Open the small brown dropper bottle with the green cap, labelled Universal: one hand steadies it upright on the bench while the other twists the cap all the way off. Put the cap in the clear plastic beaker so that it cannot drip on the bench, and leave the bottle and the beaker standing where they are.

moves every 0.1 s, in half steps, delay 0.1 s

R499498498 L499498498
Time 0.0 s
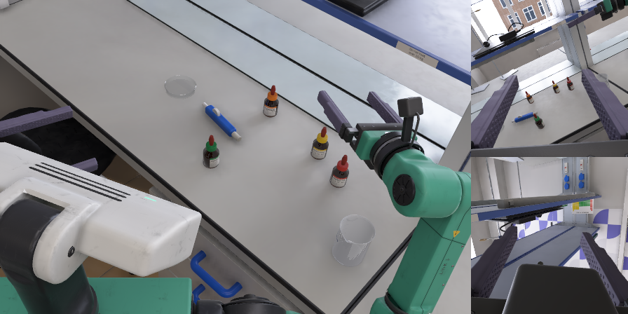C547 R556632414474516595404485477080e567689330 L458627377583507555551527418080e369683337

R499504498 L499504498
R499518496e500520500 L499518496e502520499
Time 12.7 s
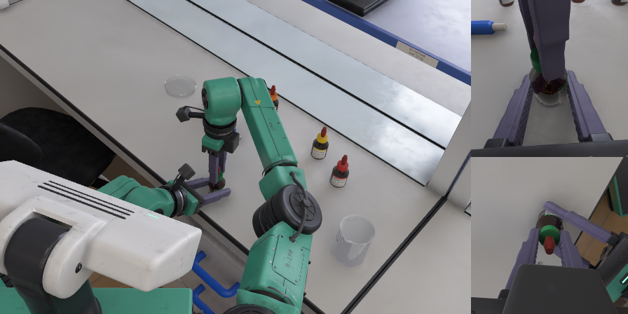C547 R504720442500600500466500406025e534669376 L507732445563543564571500430038e413700361

R499498496500394500500
R499498496500392500500
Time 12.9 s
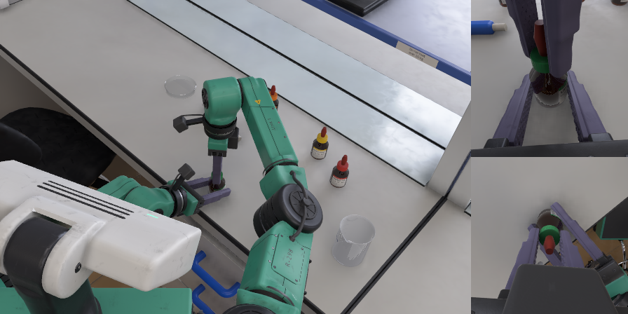C547 R504720442500600500505500400025e535669376 L507732445563543564571500430038e413700361

R499498498500392500500
R499498498500392500500
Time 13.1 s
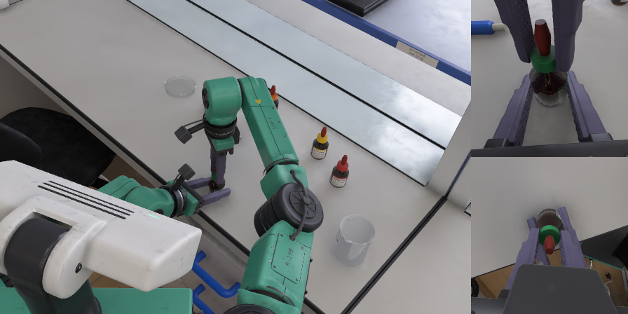C547 R504720442500600500544500410025e535668376 L507732445563543564571500430038e413700361

R499496496502394499500
R499494496502406499500
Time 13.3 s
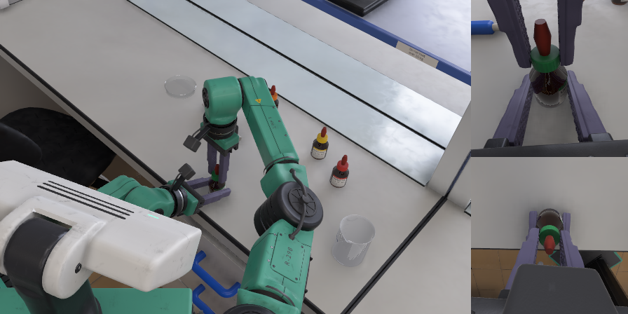C547 R504720442499600500575500434025e535668377 L507732445563544564571500430038e413700361

R499490496499420498500
R499488498499442498500
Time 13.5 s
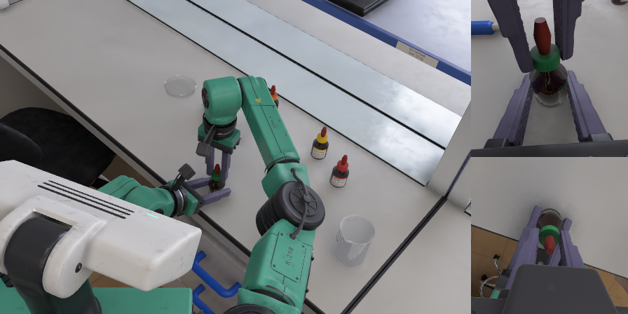C547 R504720442500600500593500463025e535667376 L507732445563544564571500430038e413700361

R499490498500462500500
R499494496500482500500
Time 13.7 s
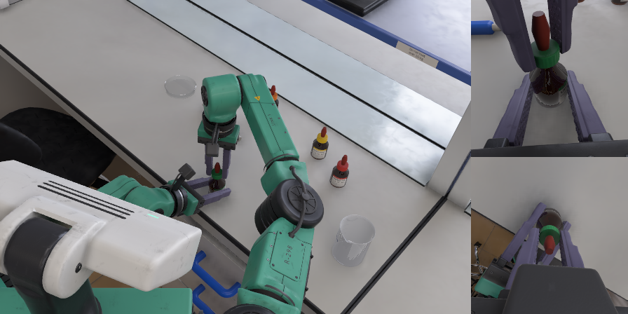C547 R504718442500600500598500481025e535666377 L507732445563544564571500430038e413700361

R499498496500494500500
R499498496
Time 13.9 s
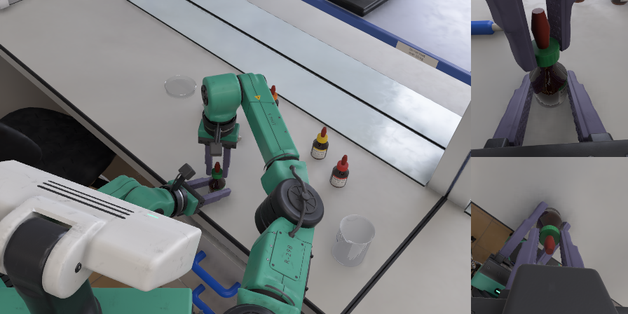C547 R504718442500600500599500486025e535666377 L507732445563544564571500430038e413700361

hold
R501496496
R504490494500502500500
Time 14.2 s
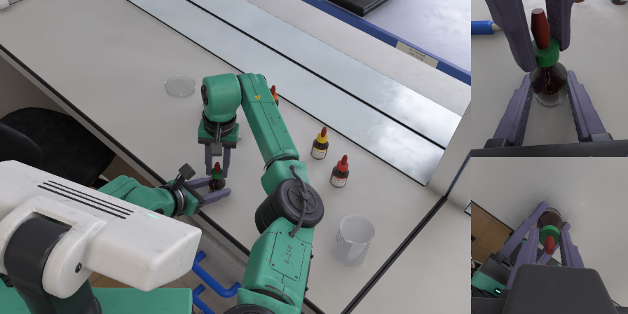C547 R504718442500600500599500487025e535666377 L507732445563544564571500430038e413700361

R508482493500504500500
R521476486500506500500
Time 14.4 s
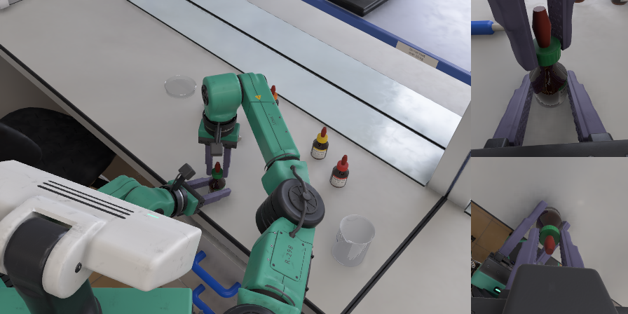C547 R505718442500600500599500486025e535666377 L507732445563544564571500430038e413700361

R534474477500510500500
R553476469500512500500
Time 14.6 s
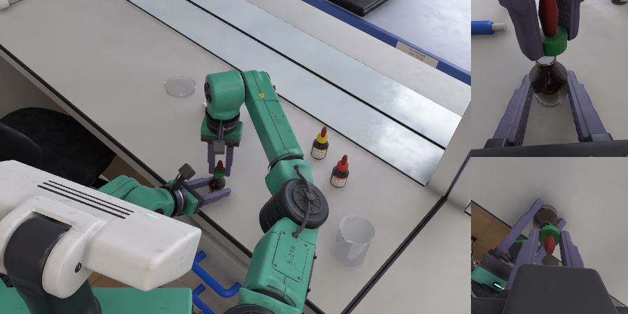C547 R506715441500600500599500484025e537665376 L507732445563544564571500430038e413700361

R565478462500514500500 L499498498
R578480456498516501500 L499494503
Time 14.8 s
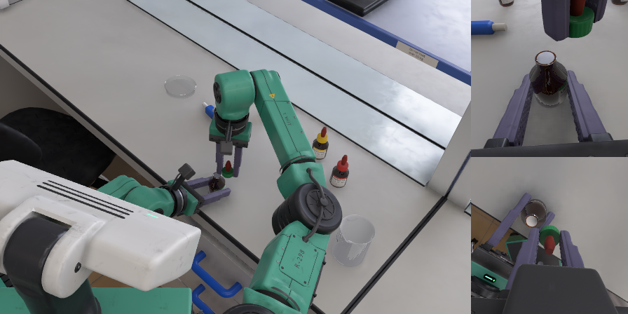C547 R512713438500600501598500480025e543665374 L507732445563544564571500430038e413700361

R586482450498518501500 L496490508
R592484448498518501500 L496486518499498498500
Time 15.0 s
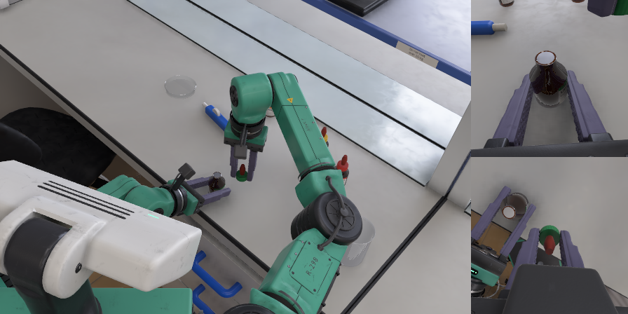C547 R520711434500600501597500474025e551666369 L507731445563544564571500430038e413699361

R592486448497518499500e556508448 L494484530500496500500
R592488448497520499500e551504446 L489486540502492499500
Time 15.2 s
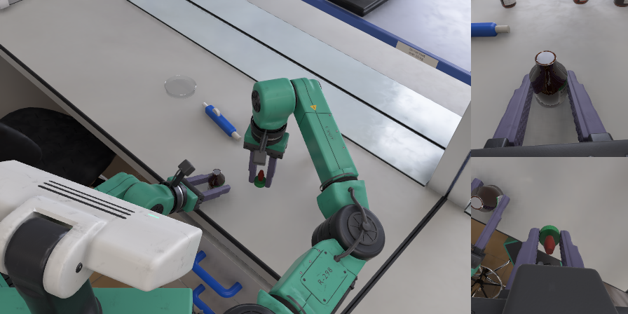C547 R530709428500600501595501468025e559666364 L507730447563544564572500430038e414698362

R592492448497520499500 L487488547502490499500
R592492448500518500500 L487494547500488500500
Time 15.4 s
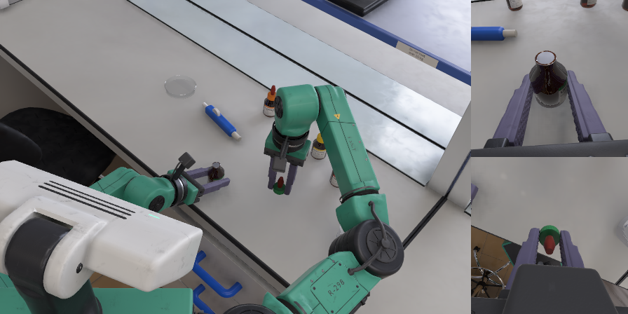C547 R540708423500600500592500461025e565666357 L506729452561544566573500432038e416696364

R590494449500518500500 L487498547500486500500
R585496451498518501500 L487500543502486499500
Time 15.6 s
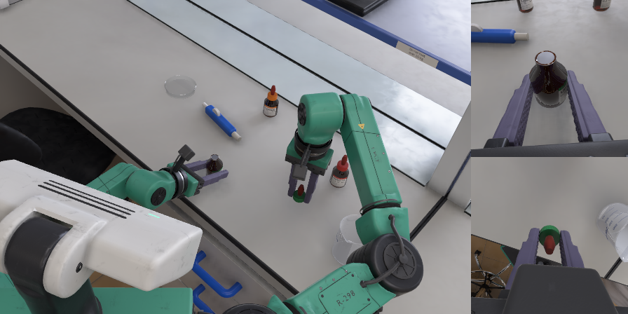C547 R551707418500600501589500455025e570665350 L505729457558544568576500435038e419694365

R576498456498516501500 L489504536502486499500
R566500464499514498500 L491506529500488500500
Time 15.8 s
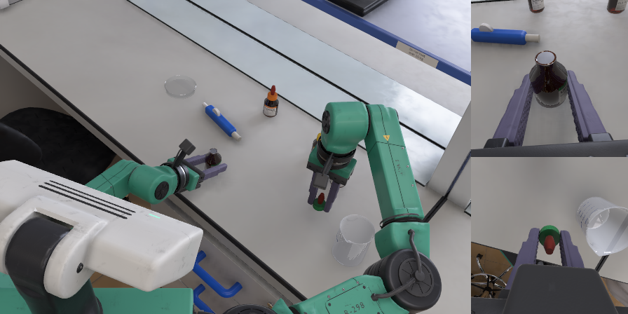C547 R560707413499600500586501449025e574664344 L504729462555544571579500439038e423692366

R554500468499512498500 L491508522500490500500
R545500471500510500500 L492506513502492499500
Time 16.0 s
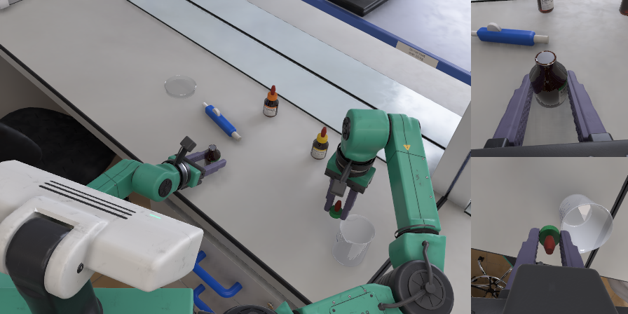C547 R568707409500600500583501444025e576663339 L503730466552544573582500442038e426690367

R536502477500508500500 L496504506502494499500
R526504482 L496502501500496500500
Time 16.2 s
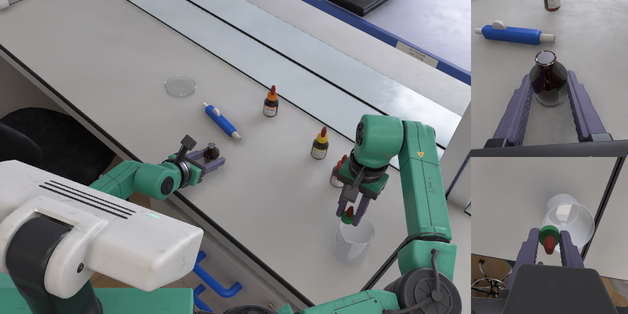C547 R573708406499600500581501441025e578662335 L502731468550543575583500445038e429689367

R515504488499504498500
R507502495
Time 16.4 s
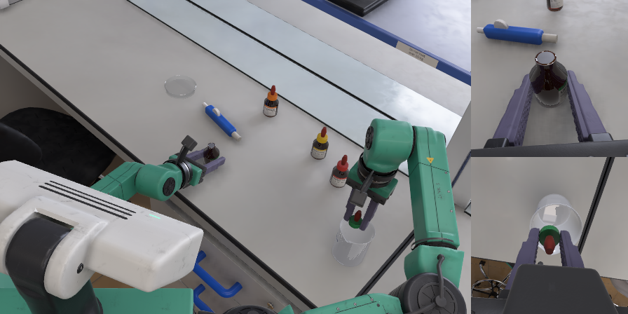C547 R576708405500600500580500440025e578661333 L502732469549543576584500446038e430688367

L496498495
hold
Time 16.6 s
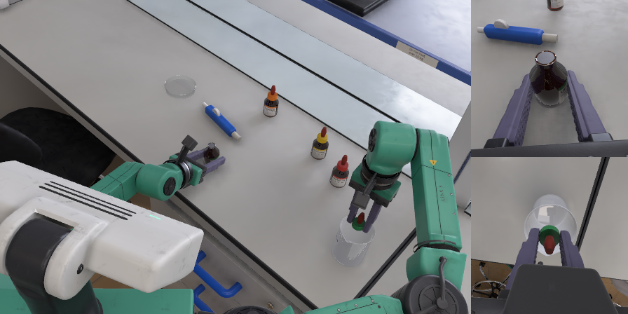C547 R577709404500600500579500438025e578661333 L502732469548543576584500446038e431688367

hold
hold
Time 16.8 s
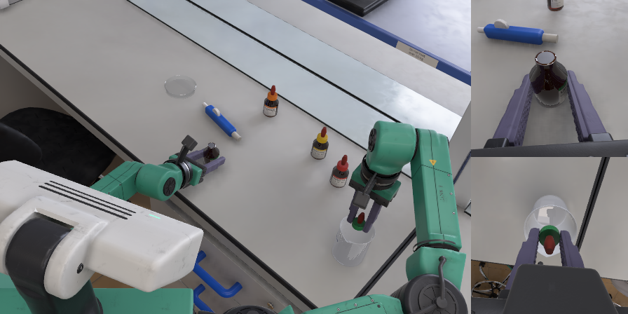C547 R577709404500600500579500438025e578661333 L502732469548543576584500446038e430688367

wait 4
R497506497 L498498494500500500518
R497518497
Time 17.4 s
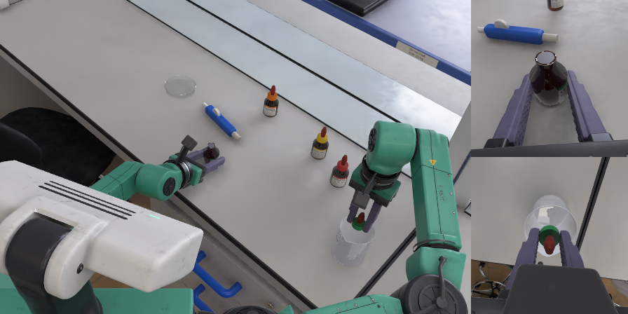C547 R577709404500600500579500439025e578661333 L502732469548543576584500446038e430688367

R496532495
R498542494
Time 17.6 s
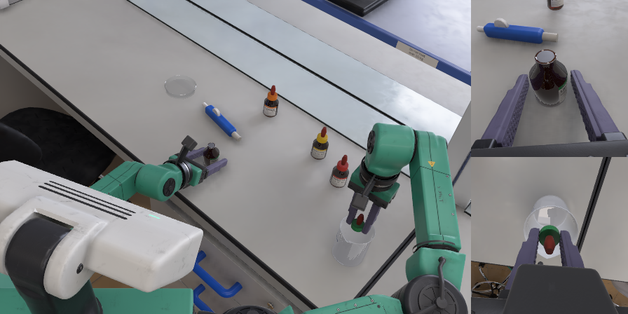C547 R577711404500600500579500439025e578662333 L502732469548544576584500446056e430689367

R499548496 L494488489
R499550498 L488484477e455506505
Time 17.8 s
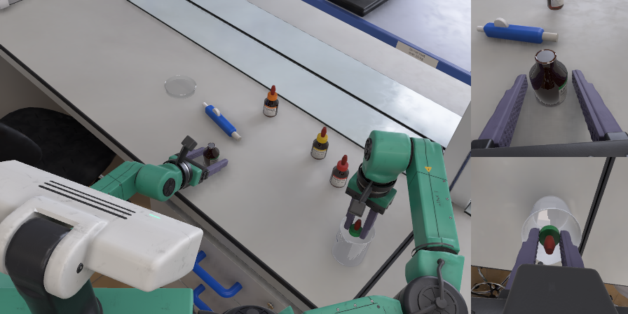C547 R577716404500600500579500439025e579662332 L502732469548544576584500446056e430689367

R497546497 L476478462
R497542497 L467468450
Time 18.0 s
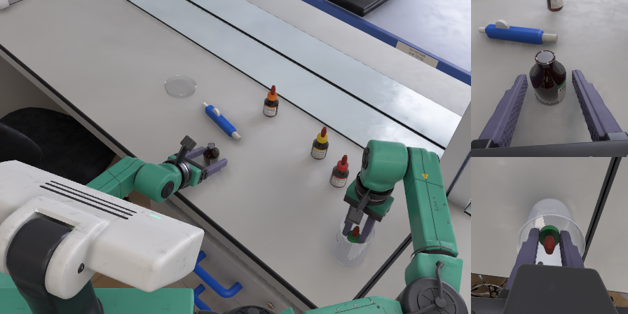C547 R577721404500600499579500439025e579663332 L501730467548543576584500446056e425689367

R497536497 L460456442
R499532498 L459450438
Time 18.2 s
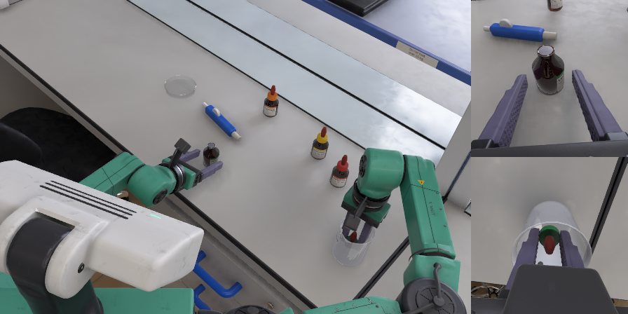C547 R577726404500600499579500439025e579663332 L498727462548543576584500446056e417693366

R499526498 L462450441
R499520498 L469454447
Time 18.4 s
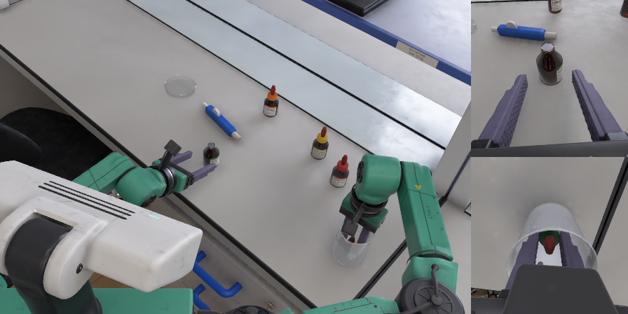C547 R577730404500600500579500439025e579664332 L494722456548543576585500447056e408695363

R497514499 L476462462
R497510499 L482474474
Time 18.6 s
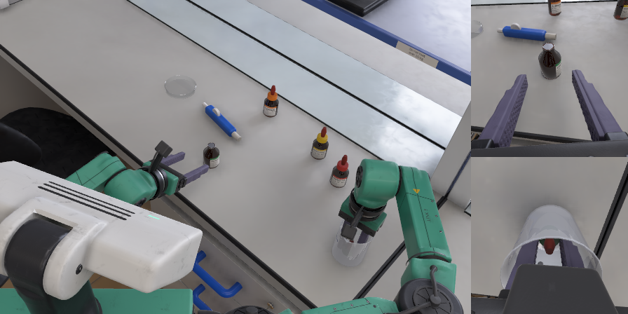C547 R577733404500600500579500439025e578665332 L490717450548543576584500446056e402696361

L491484486
R499500498
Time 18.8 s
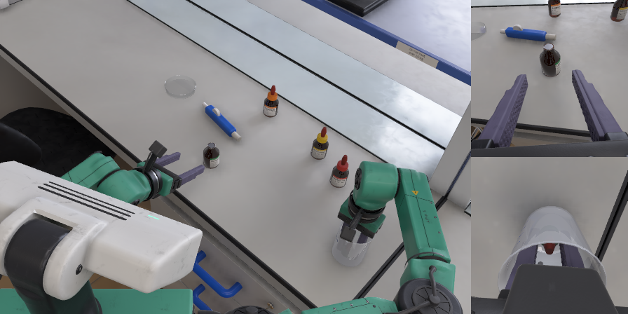C547 R577734404500600500579500439025e578665332 L488715447548543576584500446056e400696360

hold
hold
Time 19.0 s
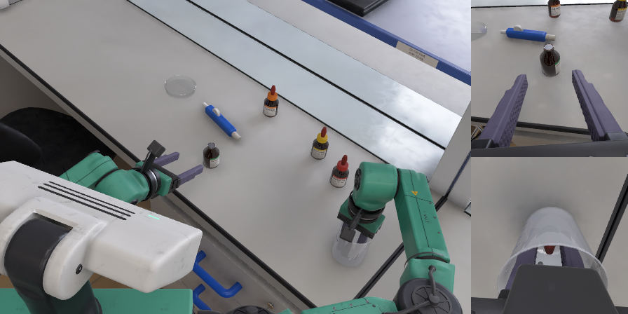C547 R577734404500600500579500439025e578665332 L488714447548544576584500446056e399696360

R499498498500500500510
R499498498500500500505
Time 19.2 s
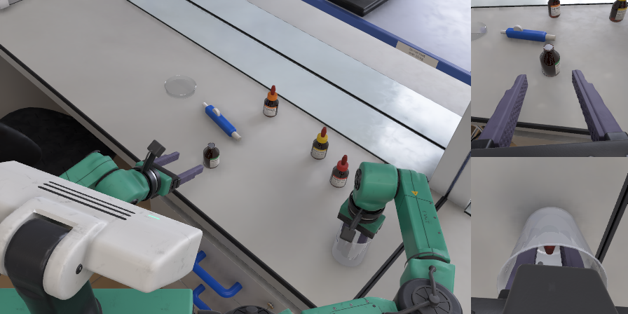C547 R577734404500600500579500439025e578665332 L488714447548544576584500446056e399696360

hold
R497498499500500500493
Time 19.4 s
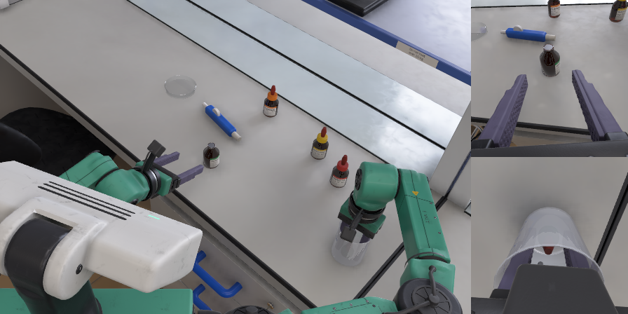C547 R577734404500600500579500439033e578665332 L488714447548544576584500446056e399696360

hold
hold
R499498496502500499504
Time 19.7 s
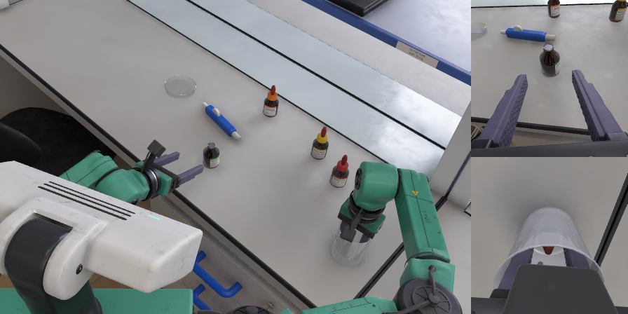C547 R577734404500600500579500438027e578665332 L488714447548544576584500446056e399696360

R499498496502500499503
R499496496
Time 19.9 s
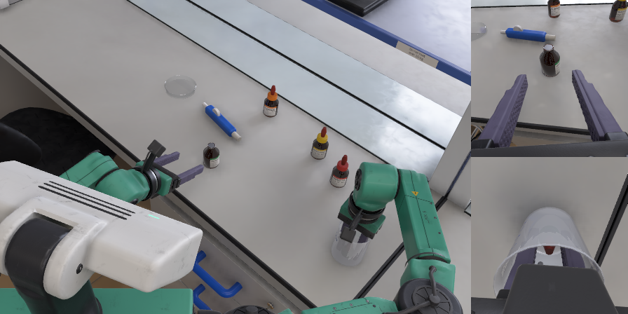C547 R577734404500600500579500439027e578665332 L488714447548544576584500446056e399696360

R497488499
R497476499
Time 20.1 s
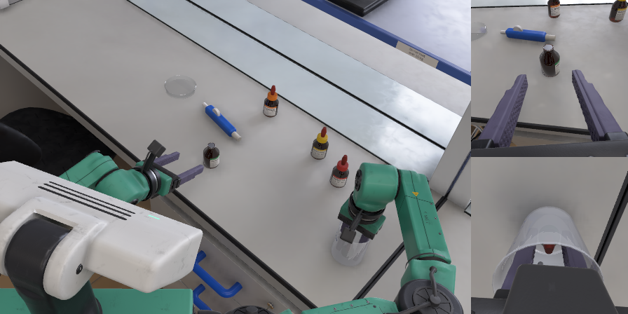C547 R577734404500600500579500439029e578665332 L488714447548544576584500446056e399696360

R497458499
R499438496
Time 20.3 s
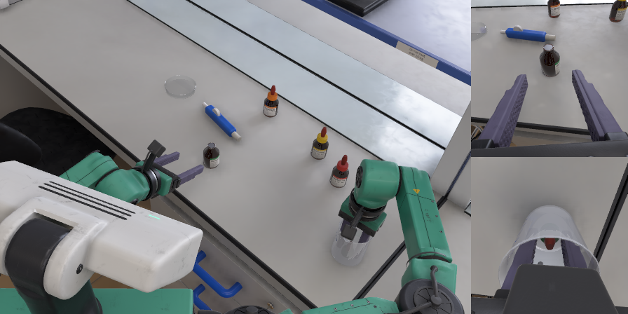C547 R577731404500600500579500439029e579664332 L488714447548544576584500446056e399696360

R499420498
R499412496
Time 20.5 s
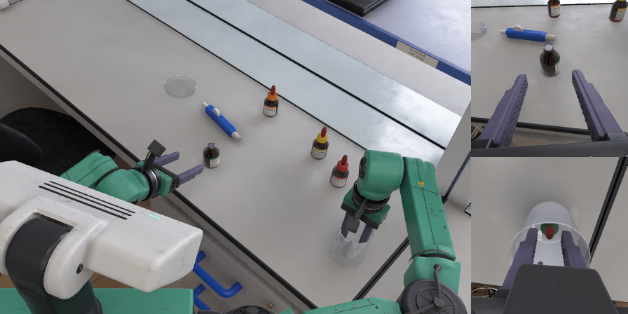C547 R577724404500600501579500438029e579663331 L488714447548544576584500446056e399696360

R497408499
R497408497500500500521
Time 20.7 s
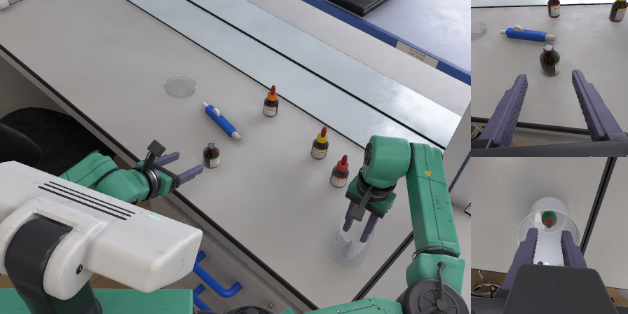C547 R577714404500600501579500438029e579662331 L488714447548544576584500446056e399696360

R493420492505500496500
R488436485510500492500
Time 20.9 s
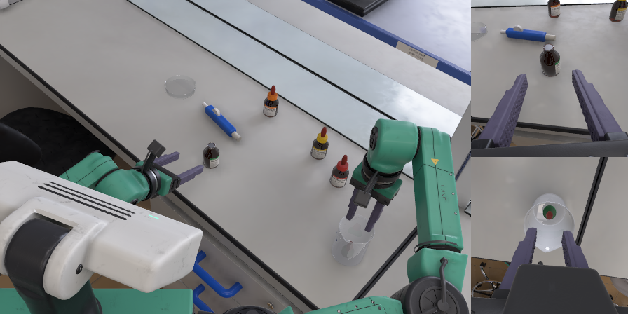C547 R577704404500600502579501438047e579661332 L488714447548544576584500446056e399696360

R486454479511500490500
R486470479510500492500
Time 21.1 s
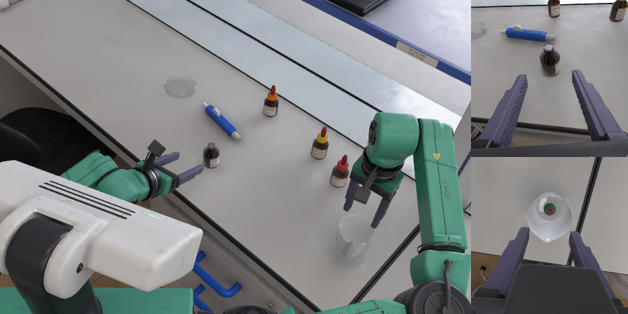C547 R576698402504600506579501438050e579660330 L488714447548544576584500446056e399696360

R491486486507500495500
hold
